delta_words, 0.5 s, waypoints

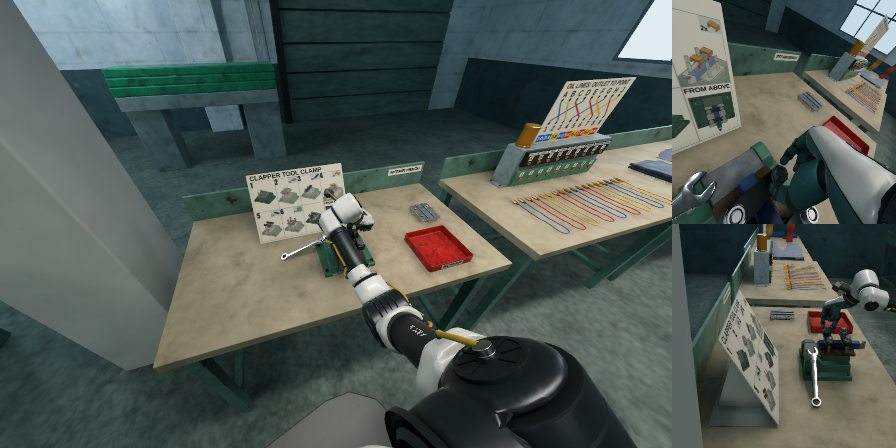R 69 574 640, -15 98 15, 72 0 70, 15, tips 16 26 124, 15 68 125, 6 44 72, -10 40 66, -22 39 60. Base. Camera 1568, 0 65 76, 100 0 0

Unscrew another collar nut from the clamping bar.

R left 1 near 1 tipaway 1 cw 32 tipleft 1 open 1t500500500i500499500m500500502r500500499l500500499
